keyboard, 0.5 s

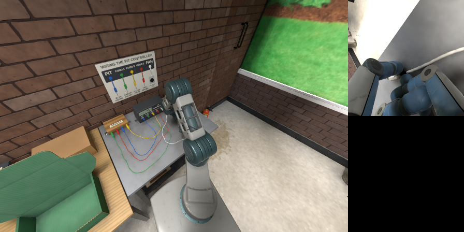R 141 728 519, 58 79 -22, -43 52 74, 1, tips 0 -20 160, -16 0 125, 0 0 148, 23 0 96. Base. Camera 738, 0 72 70, 100 0 0

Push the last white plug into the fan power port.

> a4 r67 w36 k2 q18 j9 x1
